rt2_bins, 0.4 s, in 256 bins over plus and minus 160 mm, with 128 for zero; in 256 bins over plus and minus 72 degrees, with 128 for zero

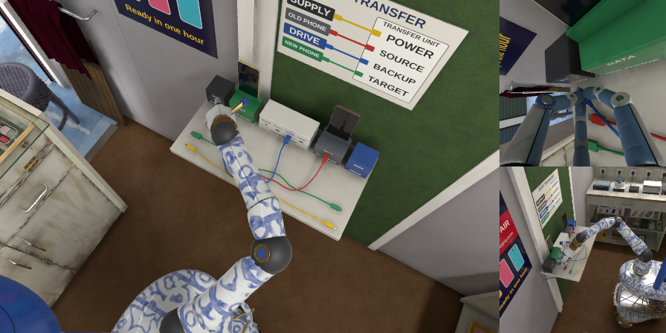R 668 242 51, 57 47 -67, -52 -43 -74, 4, tips 0 -6 143, 12 3 145, -12 3 145. Base. Camera 127 -157 1089, 37 19 -91, 48 -88 1

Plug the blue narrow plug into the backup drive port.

0 112 48 157 127 127 110 255 128 128 128 128 128 128 128 128 128 128 128 128
